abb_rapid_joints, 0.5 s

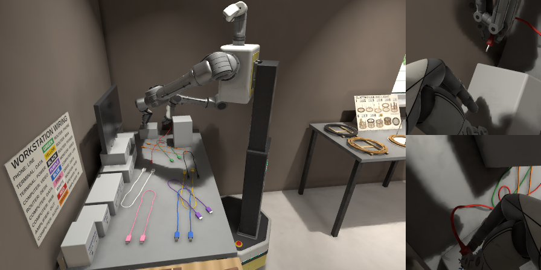R joints 19 21 -26 97 31 -77 -107, 645 -206 104, 72 -15 -68, -40 70 -59, 0, tips 17 40 134, 17 63 136, 7 49 69, -11 46 62. L joints 63 12 -76 55 77 -31 -47, 742 -93 119, 37 0 -93, 0 100 0, 12, tips 15 -31 135, 16 -71 136, 7 -47 80, -11 -44 71. Torso joints 879. Base. Camera -208 1281 776, 30 -85 -42, -94 -34 1
T_ROB_R: MoveAbsJ [18.8,20.6,-26.1,96.7,31.3,-76.5,-106.7], vmax, fine, tool0;
T_ROB_R: g_MoveTo 0.0;
T_ROB_R: Set_thumb [16.8,39.8,134.2];
T_ROB_R: Set_index [16.8,63.1,136.4];
T_ROB_R: Set_middle [7.1,48.6,69.0];
T_ROB_R: Set_ring [-10.7,45.7,62.0];
T_ROB_L: MoveAbsJ [62.5,11.8,-76.3,55.4,77.1,-30.6,-47.1], vmax, fine, tool0;
T_ROB_L: g_MoveTo 12.2;
T_ROB_L: Set_thumb [15.2,-30.5,134.6];
T_ROB_L: Set_index [16.2,-70.7,135.6];
T_ROB_L: Set_middle [6.8,-47.1,80.1];
T_ROB_L: Set_ring [-10.6,-43.7,71.3];
Set_torso [878.6];
Set_base [0.0,0.0,0.0];

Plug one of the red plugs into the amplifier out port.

T_ROB_R: MoveAbsJ [19.0,20.5,-26.2,96.3,31.4,-76.4,-106.8], vmax, fine, tool0;
T_ROB_R: g_MoveTo 0.5;
T_ROB_R: Set_thumb [19.6,49.4,131.8];
T_ROB_R: Set_index [18.5,52.7,133.4];
T_ROB_R: Set_middle [6.9,47.9,68.1];
T_ROB_R: Set_ring [-10.7,45.7,62.1];
T_ROB_L: MoveAbsJ [61.6,8.7,-75.3,49.0,80.8,-29.6,-53.7], vmax, fine, tool0;
T_ROB_L: g_MoveTo 12.5;
T_ROB_L: Set_thumb [15.3,-30.2,134.7];
T_ROB_L: Set_index [16.0,-71.4,135.7];
T_ROB_L: Set_middle [6.6,-47.4,79.2];
T_ROB_L: Set_ring [-10.7,-43.9,70.9];
